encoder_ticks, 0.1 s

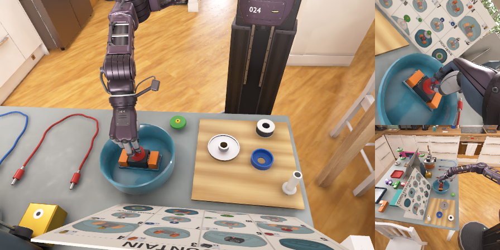R joints 82 46 -90 71 81 -43 7, 643 -238 937, 4 0 -100, 94 34 4, 3, tips 13 31 104, 20 45 106, 6 49 106, -9 36 47, -18 35 43. Torso joints 671. Base. Camera 922 28 1433, -60 -25 -76, -32 95 -6
2977,2574,1023,2855,2971,1557,2130,3,13,31,104,20,45,106,6,49,106,-9,36,47,-18,35,43,671,0,0,2048

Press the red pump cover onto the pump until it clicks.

2974,2573,1023,2853,2970,1560,2129,0,13,45,99,18,39,102,5,39,101,-9,36,47,-18,35,43,671,0,0,2048
